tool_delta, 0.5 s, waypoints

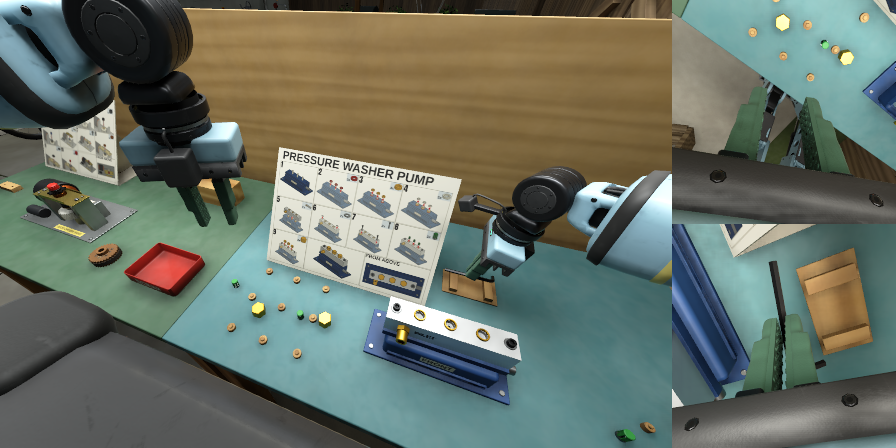R 284 425 314, -14 99 5, 45 2 89, 5. L -168 232 268, 0 100 0, 100 0 9, 28. Base. Camera 546, 0 68 73, 100 0 0

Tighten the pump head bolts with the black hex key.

R469529531467511481495 L500500500 B500500500
